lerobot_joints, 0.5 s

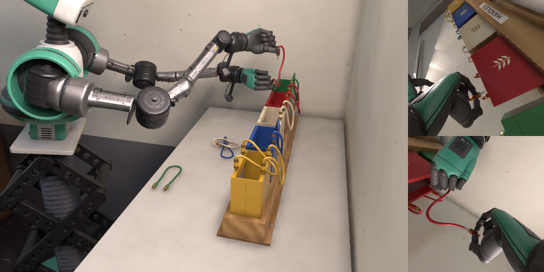R joints 80 10 -50 71 15 -42 -48, 766 -6 357, 94 -31 -11, 31 95 -1, 0, tips 19 36 107, 20 56 108, 6 45 63, -10 43 56, -22 42 50. L joints 66 20 -42 55 120 -29 -158, 785 73 207, 98 -18 -5, 18 98 -7, 0, tips 18 -35 105, 19 -56 107, 6 -45 63, -10 -43 56, -22 -41 51. Torso joints 249. Base. Camera 344 -1263 641, 11 90 -42, 99 -13 -1
{"right_j1.pos": 80.0, "right_j2.pos": 9.6, "right_j3.pos": -49.7, "right_j4.pos": 70.5, "right_j5.pos": 14.6, "right_j6.pos": -42.4, "right_j7.pos": -48.2, "right_grip.pos": 0, "right_thumb_x.pos": 18.7, "right_thumb_y.pos": 35.6, "right_thumb_z.pos": 106.6, "right_index_x.pos": 19.7, "right_index_y.pos": 55.9, "right_index_z.pos": 107.9, "right_middle_x.pos": 6.5, "right_middle_y.pos": 45.0, "right_middle_z.pos": 62.9, "right_ring_x.pos": -9.8, "right_ring_y.pos": 43.2, "right_ring_z.pos": 55.8, "right_little_x.pos": -22.0, "right_little_y.pos": 42.2, "right_little_z.pos": 50.5, "left_j1.pos": 65.8, "left_j2.pos": 19.6, "left_j3.pos": -42.5, "left_j4.pos": 54.9, "left_j5.pos": 120.4, "left_j6.pos": -29.1, "left_j7.pos": -158.0, "left_grip.pos": 0, "left_thumb_x.pos": 17.9, "left_thumb_y.pos": -35.3, "left_thumb_z.pos": 105.4, "left_index_x.pos": 18.6, "left_index_y.pos": -55.7, "left_index_z.pos": 107.5, "left_middle_x.pos": 6.2, "left_middle_y.pos": -45.2, "left_middle_z.pos": 62.9, "left_ring_x.pos": -9.8, "left_ring_y.pos": -42.7, "left_ring_z.pos": 56.2, "left_little_x.pos": -21.7, "left_little_y.pos": -41.4, "left_little_z.pos": 51.1, "t1.pos": 248.7, "forward.pos": 0.0, "left.pos": 0.0, "turn_left.pos": 0.0}

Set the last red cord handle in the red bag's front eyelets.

{"right_j1.pos": 80.0, "right_j2.pos": 9.6, "right_j3.pos": -49.7, "right_j4.pos": 70.5, "right_j5.pos": 14.6, "right_j6.pos": -42.4, "right_j7.pos": -48.2, "right_grip.pos": 0, "right_thumb_x.pos": 20.0, "right_thumb_y.pos": 47.6, "right_thumb_z.pos": 101.5, "right_index_x.pos": 21.5, "right_index_y.pos": 41.2, "right_index_z.pos": 96.9, "right_middle_x.pos": 6.5, "right_middle_y.pos": 44.3, "right_middle_z.pos": 63.1, "right_ring_x.pos": -10.0, "right_ring_y.pos": 43.0, "right_ring_z.pos": 55.7, "right_little_x.pos": -21.6, "right_little_y.pos": 42.2, "right_little_z.pos": 50.4, "left_j1.pos": 64.8, "left_j2.pos": 18.9, "left_j3.pos": -41.3, "left_j4.pos": 54.0, "left_j5.pos": 120.6, "left_j6.pos": -29.7, "left_j7.pos": -159.9, "left_grip.pos": 0, "left_thumb_x.pos": 20.1, "left_thumb_y.pos": -47.6, "left_thumb_z.pos": 100.0, "left_index_x.pos": 21.7, "left_index_y.pos": -42.9, "left_index_z.pos": 99.5, "left_middle_x.pos": 6.2, "left_middle_y.pos": -44.4, "left_middle_z.pos": 63.6, "left_ring_x.pos": -9.9, "left_ring_y.pos": -42.5, "left_ring_z.pos": 56.0, "left_little_x.pos": -21.3, "left_little_y.pos": -41.5, "left_little_z.pos": 51.0, "t1.pos": 248.7, "forward.pos": 0.0, "left.pos": 0.2, "turn_left.pos": 0.0}
